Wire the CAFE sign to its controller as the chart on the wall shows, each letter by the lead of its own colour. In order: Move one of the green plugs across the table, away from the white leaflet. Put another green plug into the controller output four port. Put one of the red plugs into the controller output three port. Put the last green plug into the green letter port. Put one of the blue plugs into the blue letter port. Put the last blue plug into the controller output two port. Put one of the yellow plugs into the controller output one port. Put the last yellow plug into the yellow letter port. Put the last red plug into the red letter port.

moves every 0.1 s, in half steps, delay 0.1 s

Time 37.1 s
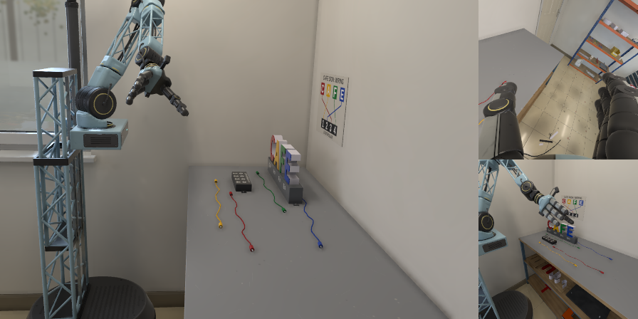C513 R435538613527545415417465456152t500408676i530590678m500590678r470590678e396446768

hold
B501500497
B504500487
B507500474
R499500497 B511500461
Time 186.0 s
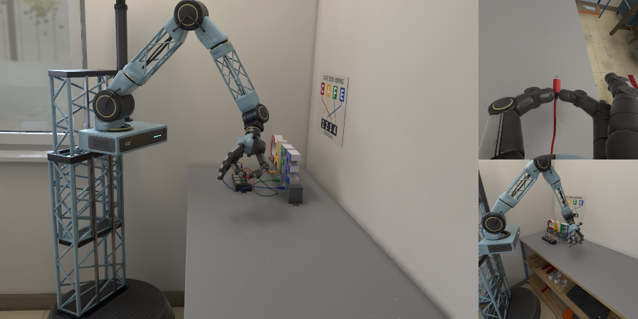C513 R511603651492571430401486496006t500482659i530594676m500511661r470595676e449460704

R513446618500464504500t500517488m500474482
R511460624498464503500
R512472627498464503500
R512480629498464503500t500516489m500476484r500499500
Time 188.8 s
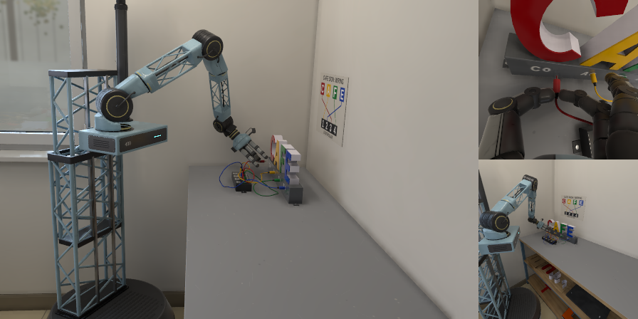C513 R532637818571567479500471404006t500482659i530594676m500511661r470595676e463492774

R511524513t500514492i500497501m500479487r500497501
Rt500510494i500496502m500485491r500496502
Rt500509495i500498501m500485492r500498501
Ri500501500r500501500
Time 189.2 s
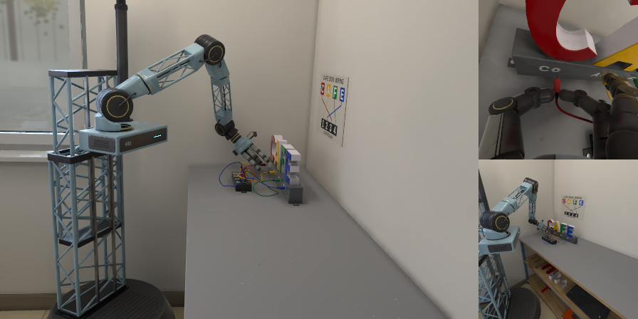C513 R533640819571567480501471404006t500482659i530591678m500511661r470591678e464495775

Ri500502499m500485491r500502499
hold
hold
R505502499
R512506500
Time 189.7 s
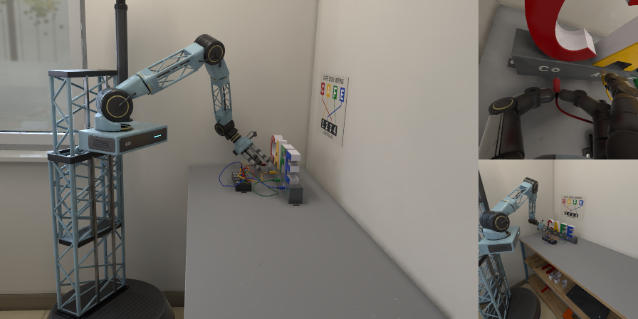C513 R533640819571567480501471404005t500482659i530593677m500511662r470593677e464495775

R514506499
R512504500
R509500501
R509500501
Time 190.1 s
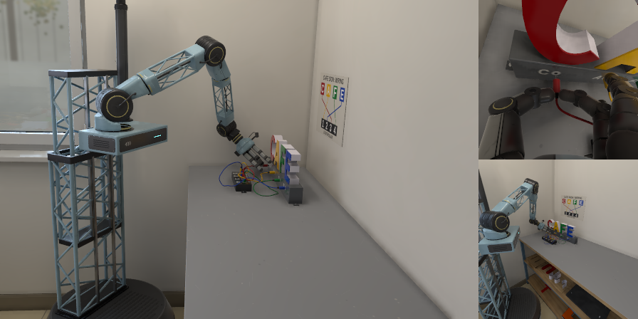C513 R536641819571567480501471404005t500482659i530593677m500511662r470593677e465497775

R509498501
R507498500
R507498500
R508500498t500510494i500501499m500484490r500501499
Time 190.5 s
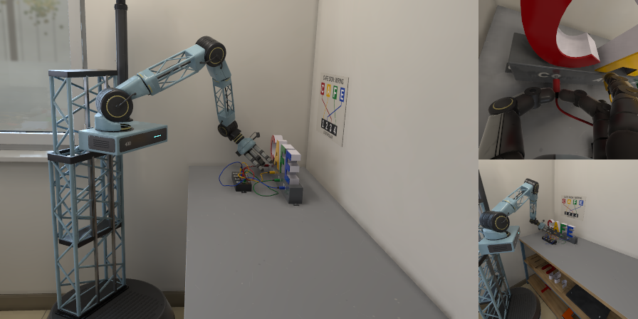C513 R537641820571567480501471404006t500482659i530593677m500511662r470593677e465497774

R510500499t500512493m500481488
R512500500t500513492m500479486
R514498499t500515491m500477484r500501500
R516500500t500516490m500474482
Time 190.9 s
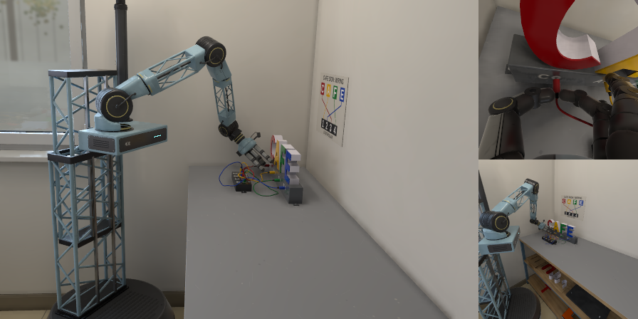C513 R538641820571567480501471404006t500482658i530594676m500511662r470594676e466497774

R516500500t500518489m500472480
R519500500
hold
R514500499
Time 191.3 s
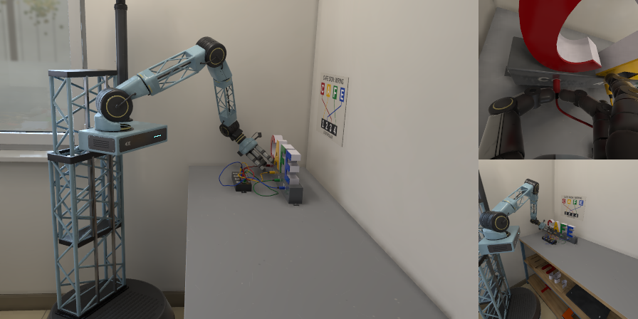C513 R539641820571567481501471404006t500482659i530594676m500511662r470595676e466498774

hold
hold
R505498499
R498498499t500514492m500478486
Rt500505498m500492496
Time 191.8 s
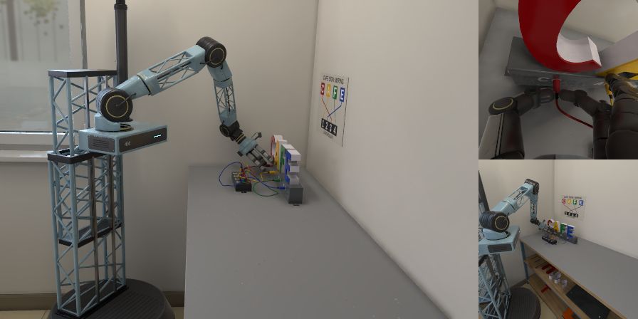C513 R539641820571567481501471404005t500482659i530594676m500511662r470595676e466497774

Rt500500499m500501500
Rt500499500
Rm500502500
Rt500498500m500502500
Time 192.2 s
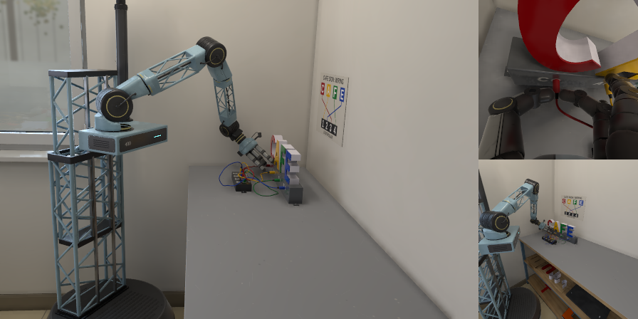C513 R539641820571567480501471404007t500481659i530594676m500512662r470595676e466497774

Rt500496500i500502499m500504500r500502499
R498500499t500493499i500511495m500508499r500511494
Rt500492499i500516491m500510499r500517491
Rt500495500i500520488r500517490
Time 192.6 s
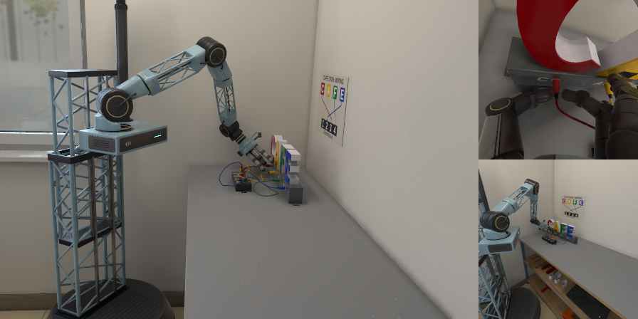C513 R539641819571567480501471404017t500477658i530601673m500517661r470601673e466497774

Rt500499500i500519488r500515490
Rt500501500i500514490r500513490
Ri500508494r500510492
Rt500501500i500504497m500500499r500506495
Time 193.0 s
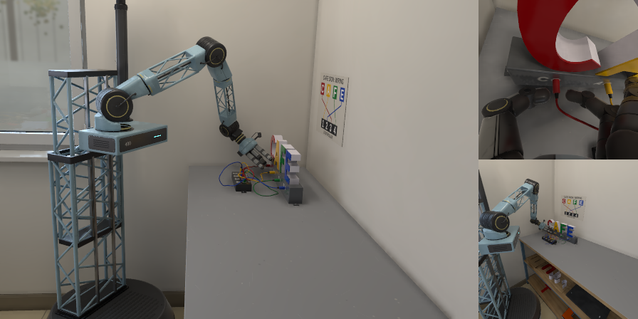C513 R539641820571567480501471404025t500474658i530622660m500523661r470620661e466497774

Rr500503497
hold
Rr500501499
R498496499i500501499
R496484500
R490466496
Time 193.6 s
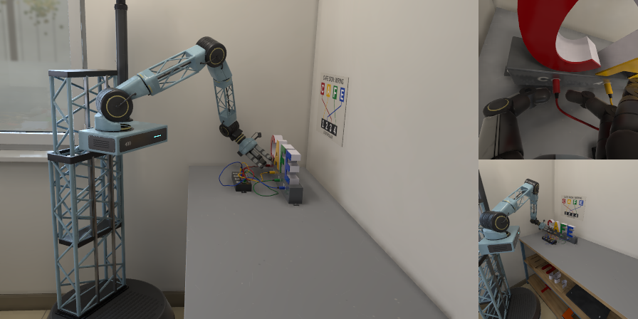C513 R539640820571567480501471404025t500475658i530623658m500523660r470624657e465496774

R483448494i500502498
R472436488
R461426476
R449424464
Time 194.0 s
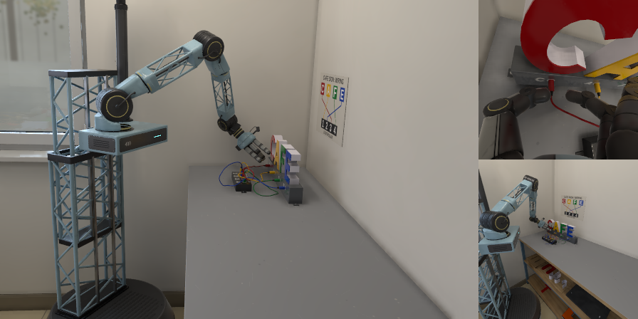C513 R535629818572567481501471404025t500475658i530623659m500523660r470624657e460485769

R440428452498500499500
R432438442
R427450435497498498500
R425458431497496498500
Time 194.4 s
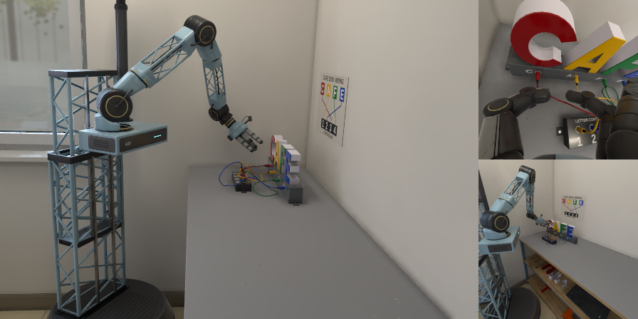C513 R524617809572567481501471404025t500475658i530623659m500523660r470624657e453473764

R423468430496494495500
R422474429494492494500
R422480432494492494500
R426486436494492494500
